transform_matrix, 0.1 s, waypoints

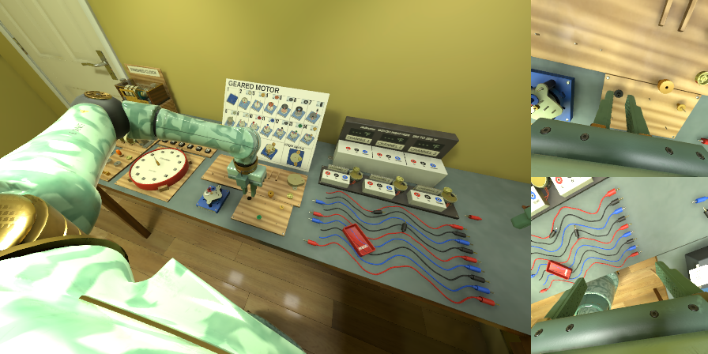R 519 -356 232, 0 0 -100, 0 -100 0, 110. L 442 270 42, 0 0 -100, 17 -98 0, 20. Base. Camera 148 39 530, 58 33 -74, 49 -87 0
right matrix: 1.000 0.000 -0.001 0.519 0.000 -1.000 0.000 -0.356 -0.001 0.000 -1.000 0.232; gripper: 0.110
left matrix: 0.985 0.173 0.000 0.442 0.173 -0.985 -0.003 0.270 -0.001 0.003 -1.000 0.042; gripper: 0.020
base: 0.000 0.000 0.000

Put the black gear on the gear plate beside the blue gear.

right matrix: 1.000 0.000 0.000 0.519 0.000 -1.000 0.000 -0.355 0.000 0.000 -1.000 0.232
left matrix: 0.985 0.174 0.001 0.442 0.174 -0.985 0.004 0.272 0.002 -0.004 -1.000 0.027
base: 0.001 0.000 0.001
